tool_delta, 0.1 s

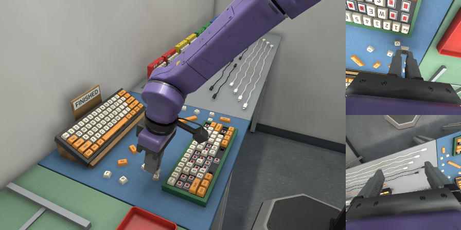R 377 175 871, 0 100 0, -55 0 -84, 94. L -47 431 427, -17 98 7, -42 0 -91, 14. Camera 1320, 0 56 83, 100 0 0

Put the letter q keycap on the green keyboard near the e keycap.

R500500500500500500500 L523492496488500431497
